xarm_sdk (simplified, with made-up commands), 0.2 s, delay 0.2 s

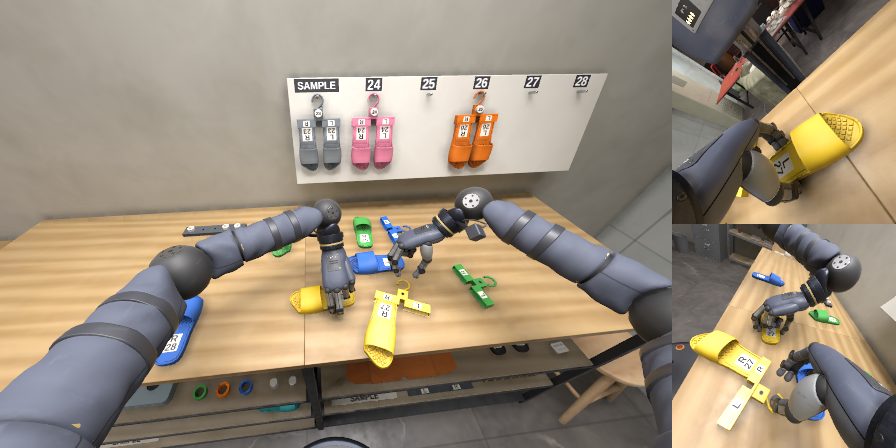R 494 -191 77, -26 7 -96, 25 97 0, 28, tips 15 25 124, 24 69 125, 7 69 125, -10 40 65, -21 39 59. L 465 -4 15, 0 -11 -99, 99 11 -1, 56, tips 15 -11 124, 24 -83 125, 6 -82 125, -10 -40 66, -21 -39 59. Base. Head -1 40. Camera 135 -2 541, 77 -1 -64, -2 -100 0
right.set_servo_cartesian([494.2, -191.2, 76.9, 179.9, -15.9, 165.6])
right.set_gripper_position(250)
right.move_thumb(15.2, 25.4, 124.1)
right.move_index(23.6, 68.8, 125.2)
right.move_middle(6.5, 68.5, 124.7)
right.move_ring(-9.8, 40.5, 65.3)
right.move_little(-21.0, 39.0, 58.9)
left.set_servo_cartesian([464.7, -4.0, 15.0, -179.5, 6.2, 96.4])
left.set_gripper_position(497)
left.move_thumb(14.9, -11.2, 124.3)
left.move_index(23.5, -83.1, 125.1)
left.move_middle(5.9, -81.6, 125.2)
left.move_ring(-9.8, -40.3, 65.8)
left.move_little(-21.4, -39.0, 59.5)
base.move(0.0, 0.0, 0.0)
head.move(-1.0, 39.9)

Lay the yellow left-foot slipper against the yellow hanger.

right.set_servo_cartesian([487.1, -206.9, 70.7, 179.9, -15.9, 166.6])
right.set_gripper_position(266)
right.move_thumb(15.2, 24.4, 124.1)
right.move_index(23.6, 69.8, 125.2)
right.move_middle(6.5, 69.5, 124.7)
right.move_ring(-9.8, 40.5, 66.3)
right.move_little(-21.0, 39.0, 59.9)
left.set_servo_cartesian([464.7, -1.9, 34.2, -179.8, 6.2, 96.6])
left.set_gripper_position(321)
left.move_thumb(15.1, -25.6, 123.1)
left.move_index(23.6, -74.1, 125.1)
left.move_middle(5.9, -73.5, 124.1)
left.move_ring(-9.8, -40.3, 61.6)
left.move_little(-20.0, -39.5, 55.4)
